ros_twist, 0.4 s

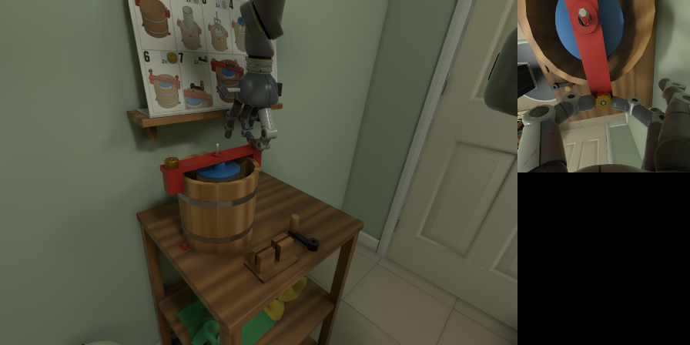R 590 153 224, 4 0 -100, 100 -6 4, 22, tips 0 -25 157, 30 100 173, 0 21 159, -30 101 174. Base. Camera 55 491 438, 75 -51 -42, -54 -84 5

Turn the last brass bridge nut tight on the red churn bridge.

twist: {linear: {x: 0.000, y: -0.002, z: 0.001}, angular: {x: -0.01, y: 0.00, z: -2.05}}
gripper: {position: 0.008}
thumb: {thumb_x: 0.000, thumb_y: 0.000, thumb_z: 0.000}
index: {index_x: 0.000, index_y: -0.008, index_z: 0.005}
middle: {middle_x: 0.000, middle_y: 0.000, middle_z: 0.000}
ring: {ring_x: 0.000, ring_y: -0.009, ring_z: 0.003}
cmd_vel: {linear: {x: 0.000, y: 0.000}, angular: {z: 0.000}}
